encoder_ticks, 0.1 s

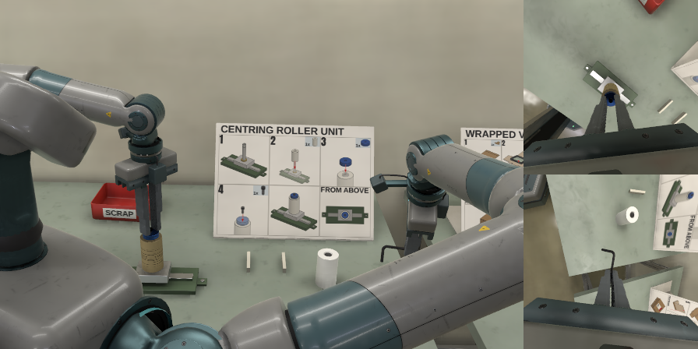R joints 122 48 -123 98 -81 59 -62, 706 -315 1000, 36 11 -93, 88 28 38, 4. L joints 115 43 -110 116 -75 80 147, 533 211 970, 0 0 -100, 98 -20 0, 19. Torso joints 633. Base. Camera -300 -517 1625, 79 43 -43, 49 -87 3
3434,2596,644,3160,1128,2723,1339,4,3358,2538,796,3370,1197,2961,3722,19,633,0,0,2048

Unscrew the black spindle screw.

3434,2596,644,3160,1127,2722,1340,0,3330,2545,833,3370,1184,2986,3332,24,633,0,0,2048
